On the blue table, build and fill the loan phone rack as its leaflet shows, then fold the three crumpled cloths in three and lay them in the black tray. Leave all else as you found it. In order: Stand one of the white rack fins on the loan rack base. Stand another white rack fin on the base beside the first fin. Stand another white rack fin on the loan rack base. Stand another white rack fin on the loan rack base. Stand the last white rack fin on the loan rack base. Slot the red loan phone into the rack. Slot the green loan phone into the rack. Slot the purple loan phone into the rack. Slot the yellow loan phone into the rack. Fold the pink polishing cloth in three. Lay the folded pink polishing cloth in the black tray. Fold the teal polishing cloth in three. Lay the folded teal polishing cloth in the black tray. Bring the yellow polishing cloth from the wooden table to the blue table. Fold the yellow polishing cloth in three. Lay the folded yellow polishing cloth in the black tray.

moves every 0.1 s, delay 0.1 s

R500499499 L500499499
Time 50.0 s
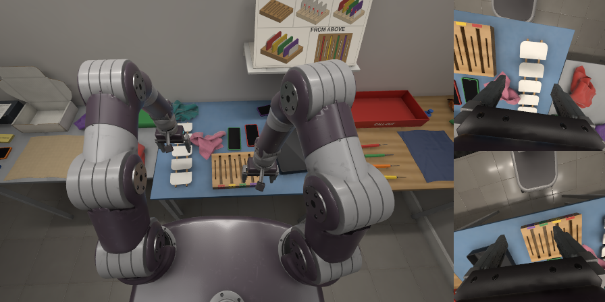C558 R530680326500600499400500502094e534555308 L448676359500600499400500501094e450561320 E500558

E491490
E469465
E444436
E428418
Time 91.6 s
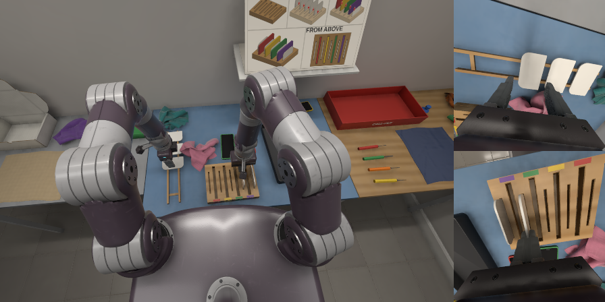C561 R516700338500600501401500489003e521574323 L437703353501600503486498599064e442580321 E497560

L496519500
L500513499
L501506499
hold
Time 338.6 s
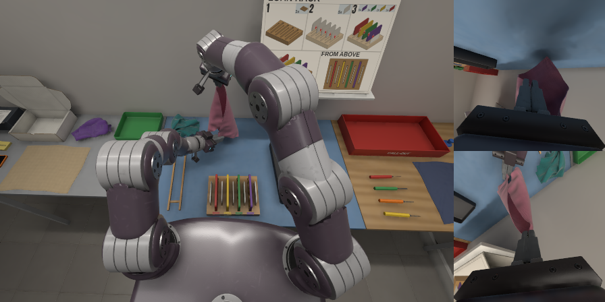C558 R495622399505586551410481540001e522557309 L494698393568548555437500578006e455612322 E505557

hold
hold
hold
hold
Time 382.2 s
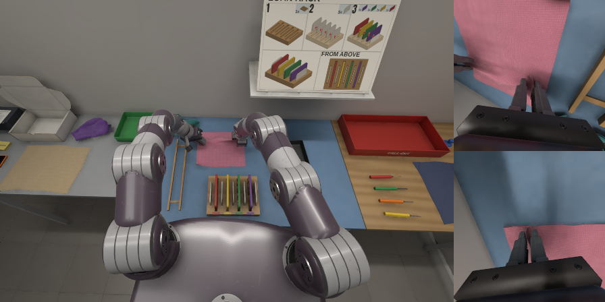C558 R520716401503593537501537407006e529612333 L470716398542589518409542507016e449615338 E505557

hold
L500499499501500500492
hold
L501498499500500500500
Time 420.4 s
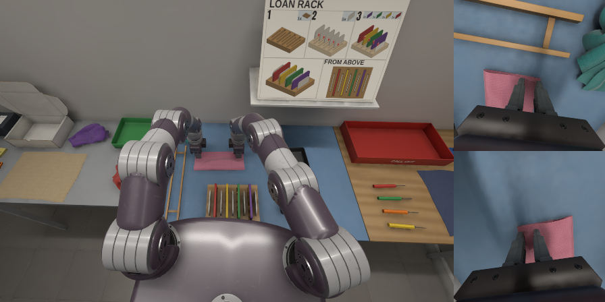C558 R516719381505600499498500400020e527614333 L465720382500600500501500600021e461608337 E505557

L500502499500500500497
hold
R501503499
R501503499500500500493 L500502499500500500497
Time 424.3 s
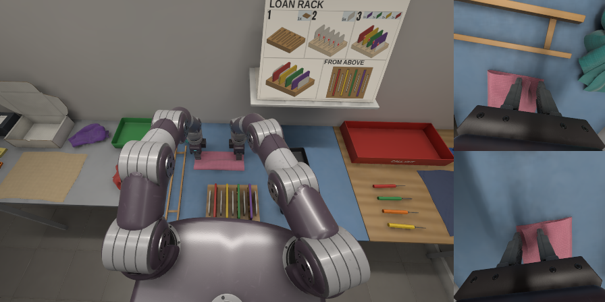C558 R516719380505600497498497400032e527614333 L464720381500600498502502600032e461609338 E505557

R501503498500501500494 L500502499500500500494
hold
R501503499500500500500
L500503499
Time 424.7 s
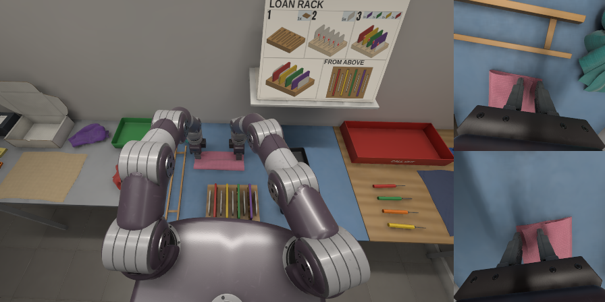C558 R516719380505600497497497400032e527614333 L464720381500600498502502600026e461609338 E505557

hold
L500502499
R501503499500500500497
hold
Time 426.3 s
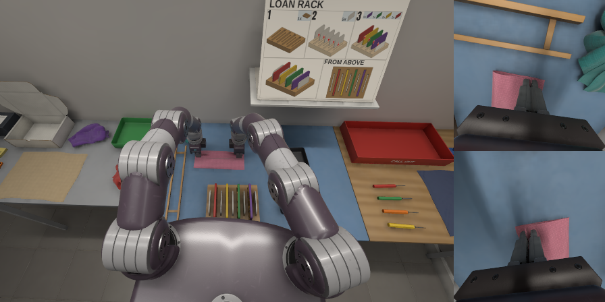C558 R517719380505600497498498400008e527614333 L464720381500600498501502600005e461609338 E505557

hold
hold
L500502499
hold
hold
hold
L500503499
hold
hold
L500502499
hold
hold
hold
L500503499
hold
hold
L500502499
hold
hold
hold
L500503499
hold
hold
L500502499
hold
hold
hold
L500503499
hold
hold
L500502499
hold
hold
hold
L500503499
hold
hold
L500502499
hold
hold
L500503499
hold
hold
L500502499
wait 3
L500503499
hold
hold
R502501498500500500504 L500501499500500500504
R501499498500500500510 L500498499500500500512
R501498498 L500496498
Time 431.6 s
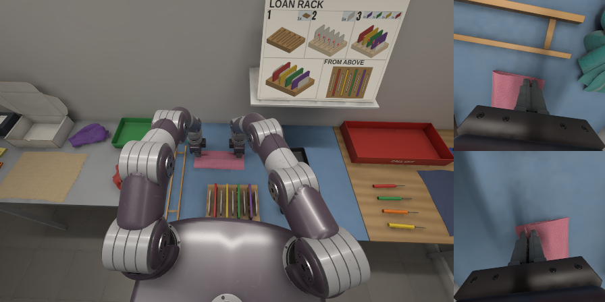C558 R517719380505600497498498400003e527614333 L464720381500600498501502600007e461609338 E505557

R500495497499501500509 L500495498500501500510
R500495497 L500496498
R500497497499501500507 L500498498499501500507
R500500497498502500500 L501499499499502500500
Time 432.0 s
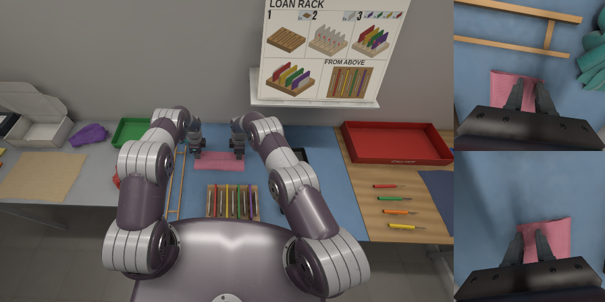C558 R517718379505600496497496400027e527612332 L464718381500600497502503600027e461607337 E505557

R500500497 L501499499
hold
hold
hold
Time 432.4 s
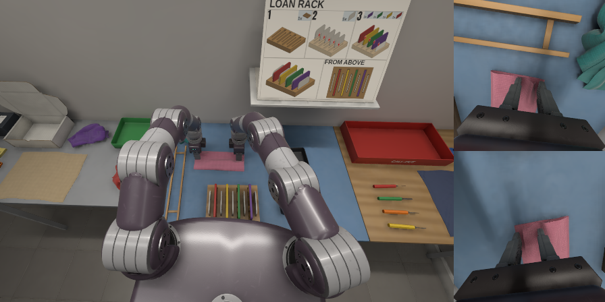C558 R516718378505600494495495400034e527613332 L464718380500600496504504600034e461607337 E505557

hold
R500501499 L500501499499500500500
R500504499 L500504499
R501506499 L500505499
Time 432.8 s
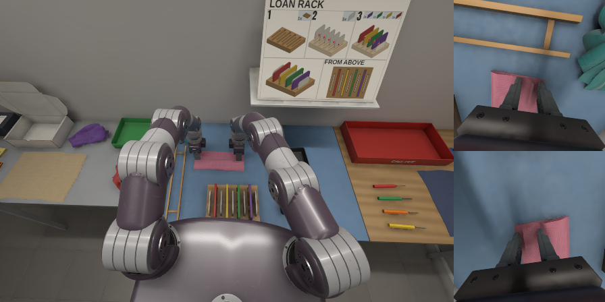C558 R516718378505600494495495400034e527613332 L464719380500600495504505600034e461608337 E505557

R501505498 L501504500
R501505498 L501504499
R501504498
hold
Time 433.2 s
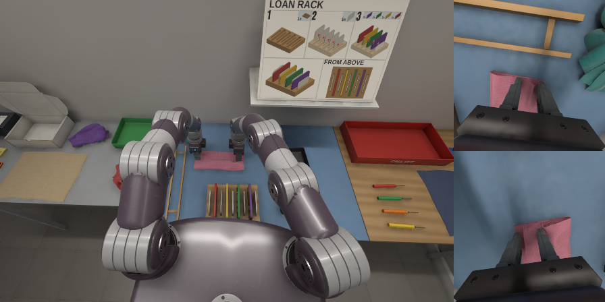C558 R516719380505600495495495400034e527615333 L464720382500600496504504600034e461610339 E505557

hold
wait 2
R501504498499500500493 L500503498500500500494
hold
R501503497498500500493 L500503498499500500492
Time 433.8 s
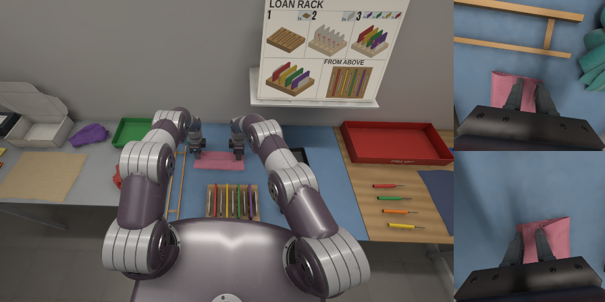C558 R516719380504600495495495400027e527615333 L464720381500600496504504600028e461609338 E505557

R501503496 L500503497
R501503496498500500492 L500503496498500500493
R501503495497500500500
R501503496497500500493 L500503496498500501493
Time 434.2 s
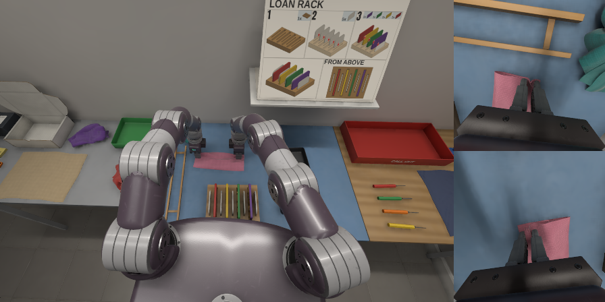C558 R516719379504600493495493400013e527616333 L464720381500600495504505600014e461609338 E505557

R501503496498500499493 L500503496499500501493
R501504496499500499495
R501504496499500500495
L500502497499500500500
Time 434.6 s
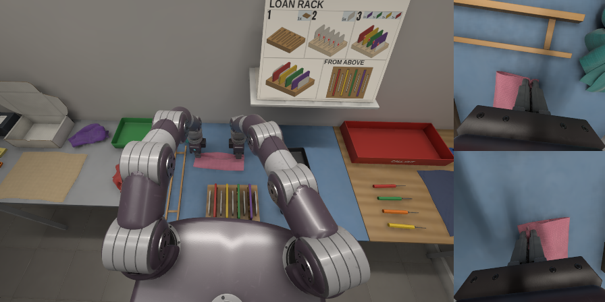C558 R516719379505599491495491400008e527617333 L464720381499600494504506600008e461610338 E505557

R501503497
L500503497
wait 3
R501504497
hold
hold
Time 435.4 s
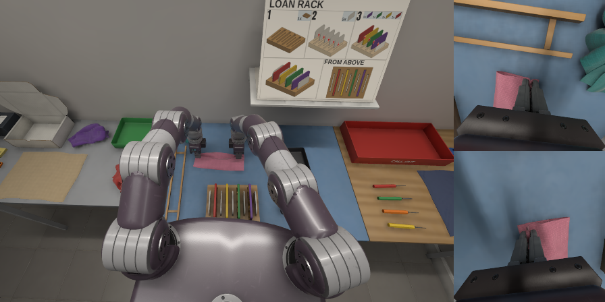C558 R516719379504599491495491401008e527617333 L464720381499600494504506600008e461610338 E505557

hold
R501503497
hold
hold
hold
R501504497
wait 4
R501503497
hold
hold
R501504497
hold
hold
hold
R501503497
hold
hold
R501504497
hold
hold
hold
R501503497
hold
hold
R501504497
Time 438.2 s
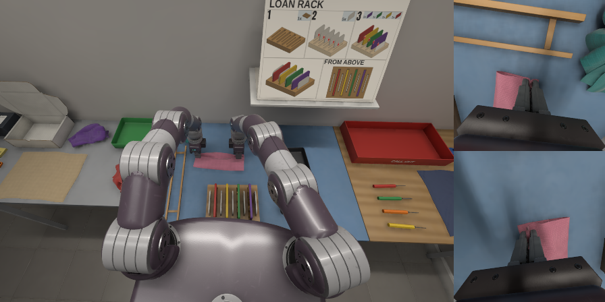C558 R516719379504599491495491401008e527617333 L464720381499600494504506600008e461610338 E505557

hold
hold
hold
R501503497
hold
hold
R501504497
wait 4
R501503497
hold
hold
R501501496500500500508
R501498496500500500510
R501495497499500500505
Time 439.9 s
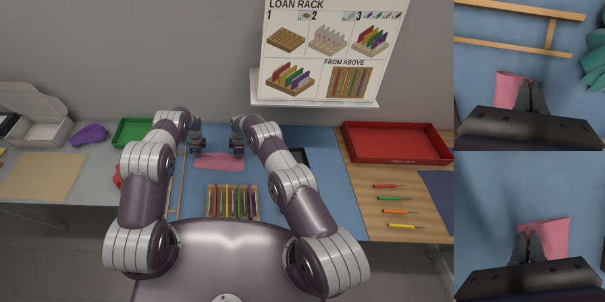C558 R516719378504599491495491401010e527617333 L464720381499600494504506600008e461610338 E505557

R501493498500500500505
R500493498501501500500
R498495497501501501508
R498497497502501502500
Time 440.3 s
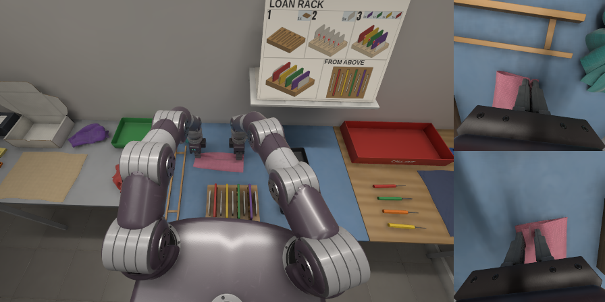C558 R516717377504600491495491401023e527613333 L464720380499600494504506600008e461610338 E505557

R498499497502502502506
R498499497502502502500
R498499497502501502500
R499499498
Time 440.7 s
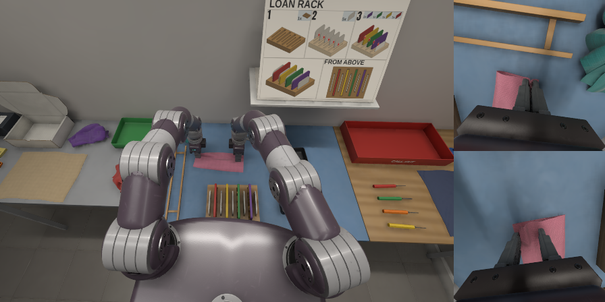C558 R515716377501600494493494400037e527609333 L464720380499600494504506600008e461610338 E505557

hold
hold
hold
R500502499500500501500
R500504499
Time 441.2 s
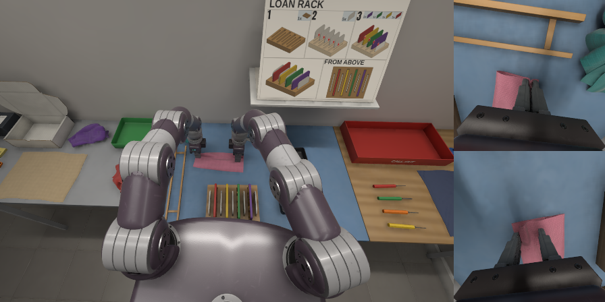C558 R515716376500600495493495400037e527609333 L464720380499600494504506600008e461610338 E505557

R500505499
R500504500
hold
hold
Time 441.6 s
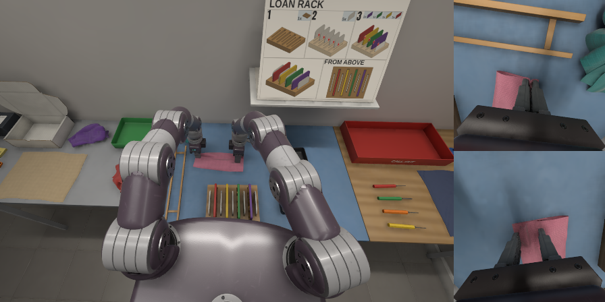C558 R515718376499600495493495400037e527611333 L464720380499600494504506600008e461610338 E505557

hold
R500500499
R500502499
R500503499
R501504498
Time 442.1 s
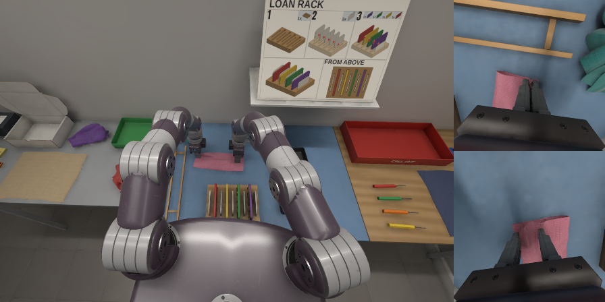C558 R514719376499600495493495400037e527611333 L464720380499600494504506600008e461610338 E505557

hold
hold
R500503499500500500497
R500503498500500500492
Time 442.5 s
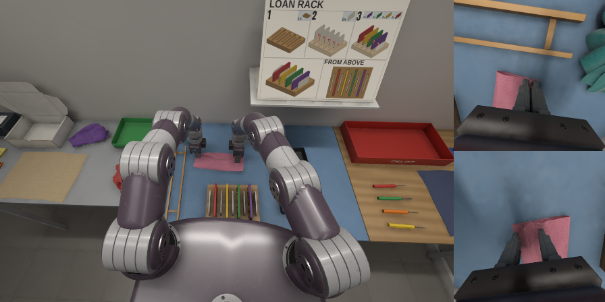C558 R515719377499600495493495400037e527612333 L464720381499600494504506600008e461610338 E505557

R501503498
R501504498499500501491
hold
hold
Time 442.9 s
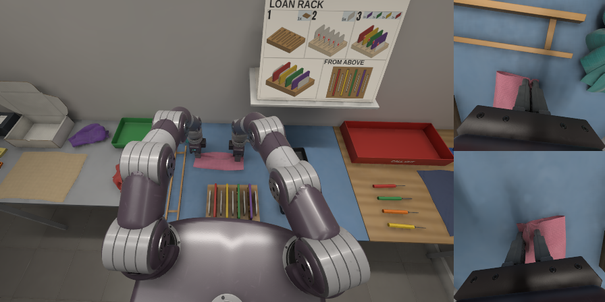C558 R515719377499600494493494400021e527612333 L464720381499600494504506600008e461610338 E505557

R501503498
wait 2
R501503498500500500492
hold
R501504499499500499491
R501504499500500499493
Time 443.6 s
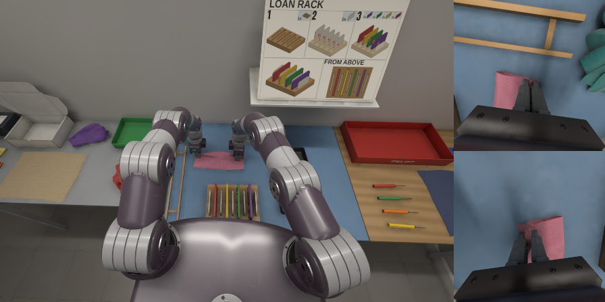C558 R515719376499600494493494400013e527612333 L464720381499600494504506600008e461610338 E505557

hold
R500503498
hold
hold
hold
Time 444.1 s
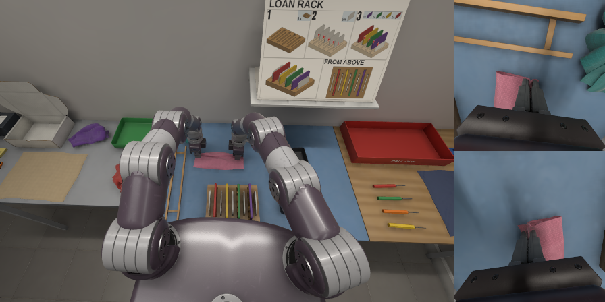C558 R515719377500600494493494400006e527612333 L464720381499600494504506600008e461610338 E505557

R501504498
hold
hold
hold
R500503498
hold
hold
R501504498
hold
hold
hold
R500503498
hold
hold
R501504498
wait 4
R500503498
hold
hold
R501504498
hold
hold
hold
R500503498
hold
hold
R501504498
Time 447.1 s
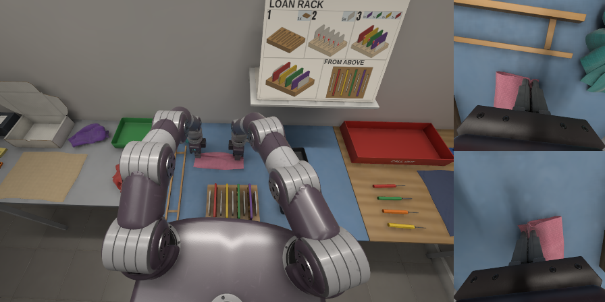C558 R515719377500600494493494400006e527612333 L464720381499600494504506600008e461610338 E505557

hold
hold
hold
hold
R500503498
hold
hold
R501504498
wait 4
R500503498
hold
hold
R501504498
hold
hold
R500500496 L500497496500500500500
R499495494 L499492493
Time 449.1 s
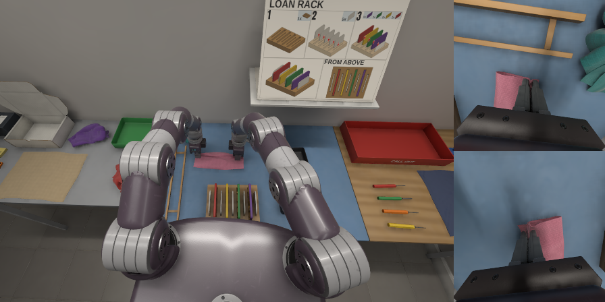C558 R515719377500600494493494400006e527612333 L464720380499600494504506600008e461610338 E505557

R499489493501500501490 L499487493501501500500
R499485491502500500500 L499484492502501500500
R499482490502501500500 L499482491502500500500
R499482490501501500500 L499481491502500500500
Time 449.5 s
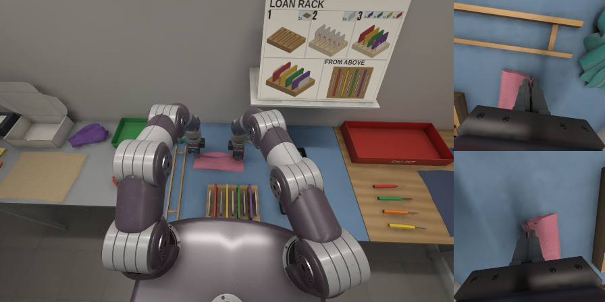C558 R514714373500600496492496400005e526605332 L464714377499600496505504600008e461603336 E505557

R498481490501500500500 L499481490502501500500
R498480489502500500500 L498481490
R498478488502502500500 L498479489501501500500
R498478487501503500500 L498477488501503499500
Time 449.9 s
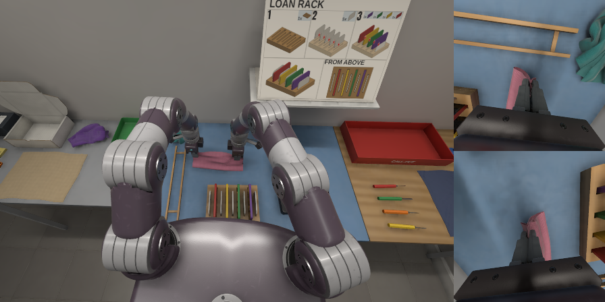C558 R513706369499600499491499400005e525594330 L463706373500600499506501600008e460593333 E505557

R497478485500504500500 L497477488501504500500
R496477483500505500500 L496478489500505500500
R495477481500506500500 L496478488499506500500
R495477480499506500500 L495477488499506500500
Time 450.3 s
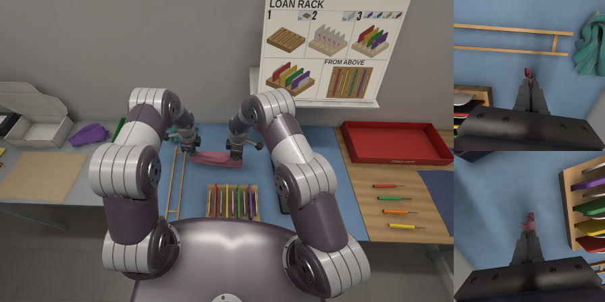C558 R511696362499600500485500401005e524582326 L461696369500600500512500599008e459582328 E505557

R494478479499506500500 L495478488500506500500
R492478478499506500500 L494479488500506500500
R492479478500505500500 L494479488500505500500
R492480478500505500500 L494480489500505500500
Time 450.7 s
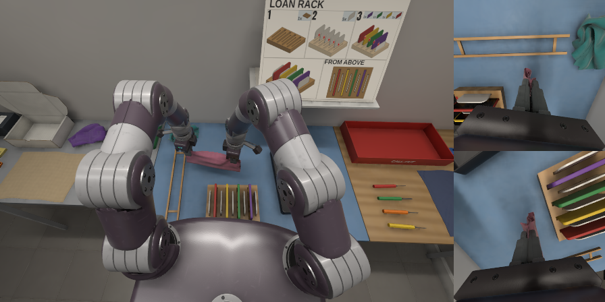C558 R508687353499600500476500403005e522572320 L458687364500600500521500598008e457573323 E505557

R492482479499505500500 L495482490499505501500
R492484481499504500500 L495483491499504501500
R493486483499504500500 L496485492500503500500
R494488485500503500500 L496488493500503500500
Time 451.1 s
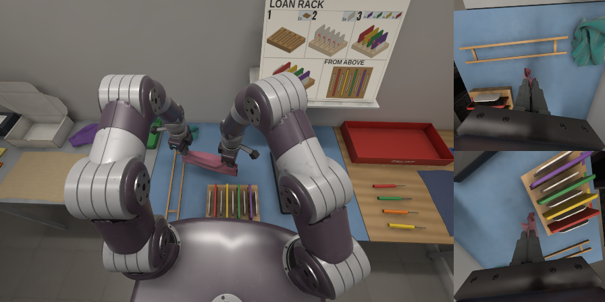C558 R504679345500600500469500405005e521563313 L456679360500600500527500596008e456566318 E505557

R497492491500502500500 L498493495
hold
hold
hold
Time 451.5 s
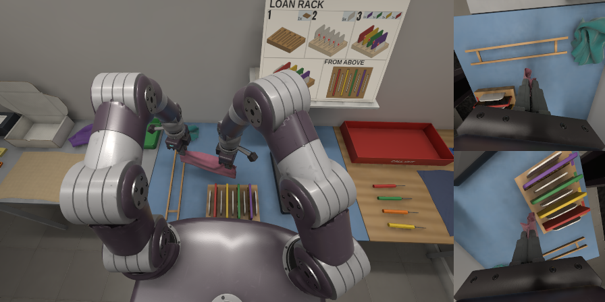C558 R503677342500600499467499406005e520560310 L455677359500600500529500596008e455564316 E505557

hold
hold
hold
hold
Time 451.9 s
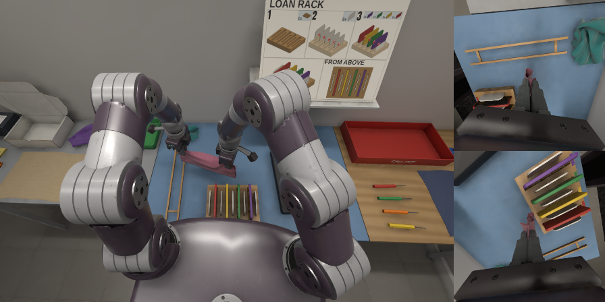C558 R503677342500600499467499406005e520560310 L455677359500600500529500596008e455564316 E505557

hold
hold
hold
hold
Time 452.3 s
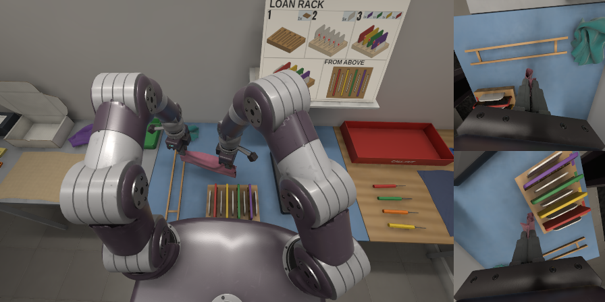C558 R503677342500600499467499406005e520560310 L455677359500600500529500596008e455564316 E505557

hold
B500500496
B499499487
B498497476
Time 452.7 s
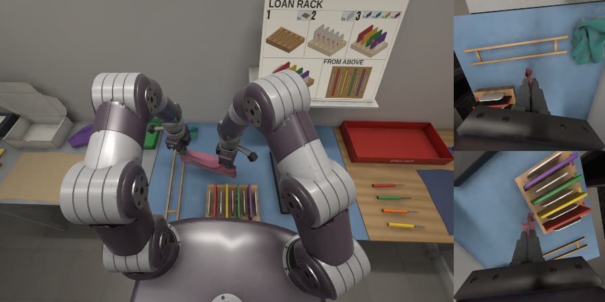C558 R503677342500600499467499406005e520560310 L455677359500600500529500596008e455564316 E505557

B498496465
B497495455
B496494445
B496494437
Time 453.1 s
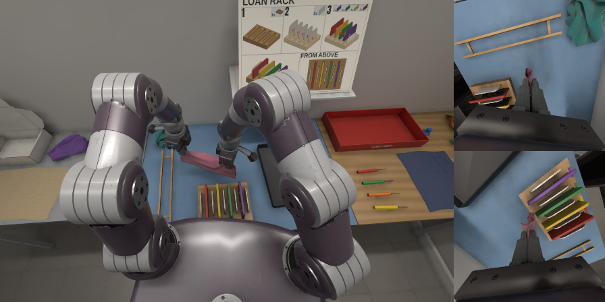C558 R503677342500600499467499406005e519560310 L455677359500600500529500596008e453564315 E505557

B495494432
B495493428
B495492424
B494492422
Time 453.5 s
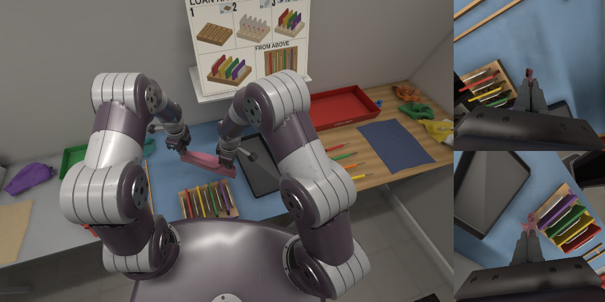C558 R503677342500600499467499406005e518560310 L455677359500600500529500596008e453564315 E505557

B494492423
B495492426
B495493430
B495494436
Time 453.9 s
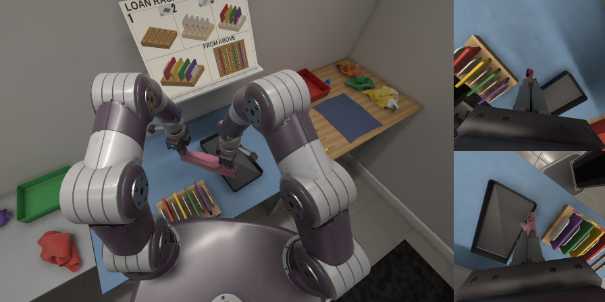C558 R503677342500600499467499406005e518560310 L455677359500600500529500596007e452564315 E505557

B496494443
B497495452
B498496462
B498497473
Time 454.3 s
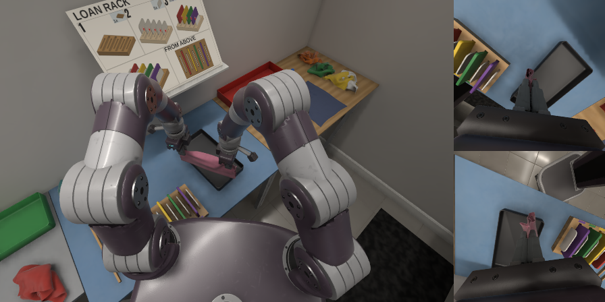C558 R503677342500600499467499406005e518560310 L455677359500600500529500596007e453564315 E505557

B499498484
hold
hold
B500500500
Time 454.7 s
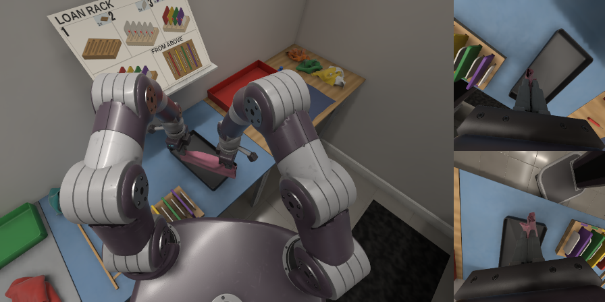C558 R503677342500600499467499406004e520560310 L455677359500600500529500596007e455564316 E505557

hold
hold
hold
R498499499500502500500 L500499503500502501500
